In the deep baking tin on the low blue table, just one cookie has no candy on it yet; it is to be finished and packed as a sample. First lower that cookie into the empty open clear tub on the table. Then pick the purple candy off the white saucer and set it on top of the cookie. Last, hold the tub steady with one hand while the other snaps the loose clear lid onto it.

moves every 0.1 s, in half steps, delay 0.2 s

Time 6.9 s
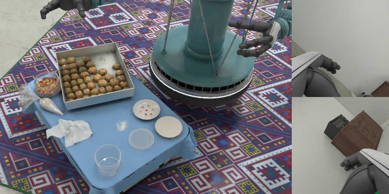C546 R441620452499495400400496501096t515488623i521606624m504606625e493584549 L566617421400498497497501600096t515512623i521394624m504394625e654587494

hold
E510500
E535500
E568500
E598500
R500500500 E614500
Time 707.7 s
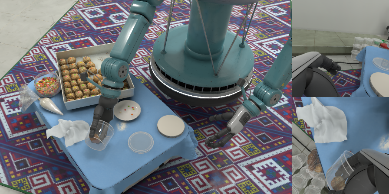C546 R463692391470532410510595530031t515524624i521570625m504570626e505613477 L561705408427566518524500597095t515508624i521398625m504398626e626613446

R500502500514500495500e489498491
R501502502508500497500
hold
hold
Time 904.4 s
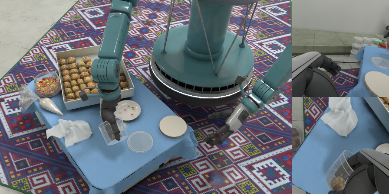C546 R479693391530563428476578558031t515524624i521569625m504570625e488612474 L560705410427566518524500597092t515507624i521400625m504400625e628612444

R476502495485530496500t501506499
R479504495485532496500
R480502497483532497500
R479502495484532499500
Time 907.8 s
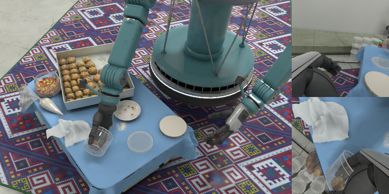C546 R463696387468530410510595528031t515524624i521569625m504570625e499613473 L560705410427566518524500597092t515507624i521400625m504400625e628612444

hold
hold
hold
hold
hold
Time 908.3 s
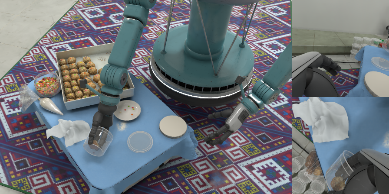C546 R463696387468530410510595528031t515524624i521569625m504570625e499613473 L560705410427566518524500597092t515507624i521400625m504400625e628612444

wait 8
R498500501498500501500
R500500503496500501500
R501502504494500502500
R501502504492500503500
R501502504492500503500
R502502503494500502500
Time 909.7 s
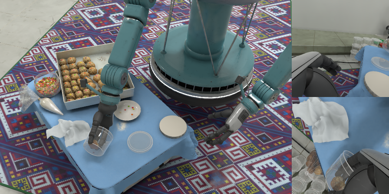C546 R463697388467527409509596525031t515524624i521569625m504570625e499613474 L560705410427566518524500597092t515507624i521400625m504400625e628612444

R502500503494500502500
R501500504492500503500
R501500504492500503500
R501498504494500502500
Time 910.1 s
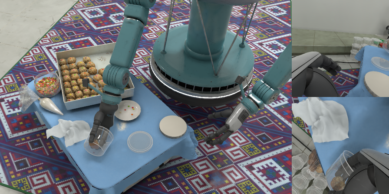C546 R463697389467522408507598520031t515524624i521569625m504570625e499613475 L560705410427566518524500597092t515507624i521400625m504400625e628612444

R501498504494500502500
R501498504494500502500
R502498503494500502500
R501498502494500502500
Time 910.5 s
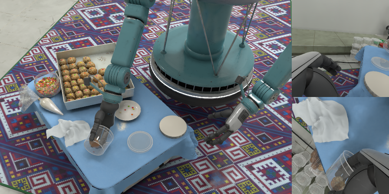C546 R463696390467517407506599516031t515524624i521569625m504570625e499613476 L560705410427566518524500597092t515507624i521400625m504400625e628612444

R501498502494500502500
R501498504494500502500t500507499
R501500504494500502500
R502500503494500502500
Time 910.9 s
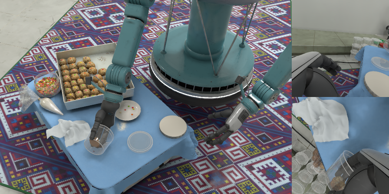C546 R463695390466512407504599511031t515524624i521569625m504570625e499614477 L560705410427566518524500597092t515507624i521400625m504400625e628612444

R501498502t500506499
R501498504497500502500
R500498503496500501500
R501500502496500501500
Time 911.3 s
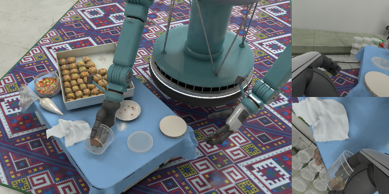C546 R464695391466508406503600508031t515524624i521569625m504570625e499614478 L560705410427566518524500597092t515507624i521400625m504400625e628612444

R501500502497500502500
R501498502497500502500
R501498502496500501500
R501500502496500501500
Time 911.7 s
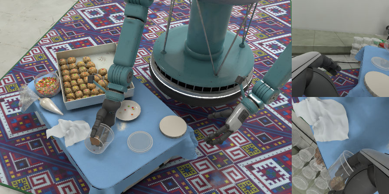C546 R464695391466505406502600505031t515524624i521569625m504570625e498614478 L560705410427566518524500597092t515507624i521400625m504400625e628612444

R501500502e490500503
R500498503498500501500e489500505
R500500503497500502500e492500503
R501500502
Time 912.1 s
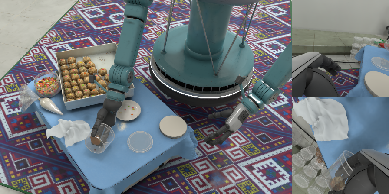C546 R464694392466503406501600502031t515524624i521569625m504570625e497614479 L560705410427566518524500597092t515507624i521400625m504400625e628612444

R500500500497500500500
R501498502497500500500
hold
R498500501498500501500
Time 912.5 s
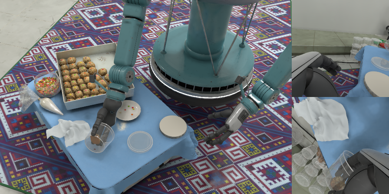C546 R464694392466501406501600500031t515524624i521569625m504570625e496614479 L560705410427566518524500597092t515507624i521400625m504400625e629612444

R500500500
hold
hold
hold
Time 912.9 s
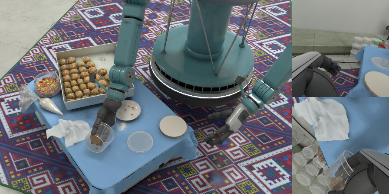C546 R464694392466499406500600499031t515524624i521569625m504570625e496614479 L560705410427566518524500597092t515507624i521400625m504400625e629612444

R500500500
hold
hold
hold
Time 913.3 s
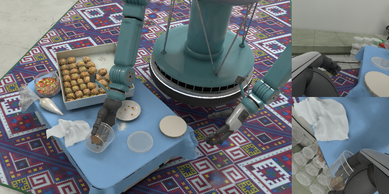C546 R464694392466499406500600499031t515524624i521569625m504570625e496614479 L560705410427566518524500597092t515507624i521400625m504400625e629612444

hold
hold
hold
hold
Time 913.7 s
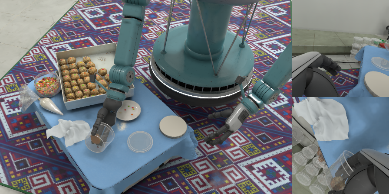C546 R464694392466499406500600499031t515524624i521569625m504570625e496614479 L560705410427566518524500597092t515507624i521400625m504400625e629612444

hold
hold
hold
hold
